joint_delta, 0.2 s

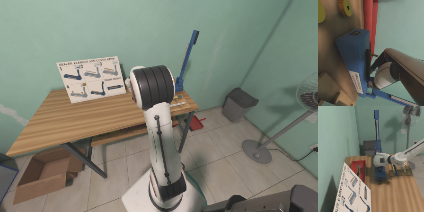R joints 20 16 108 -103 54 33, 568 -420 65, -34 -78 -53, 91 -42 4, 0, tips 21 50 176, 23 81 178, 9 62 94, -14 58 83, -30 58 75. Torso joints 344. Base. Camera 2 100 566, 54 -49 -68, -68 -73 0

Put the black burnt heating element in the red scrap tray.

R500493493514500480499t503519494i503484494m500501496r499501497l500501497 B500500500
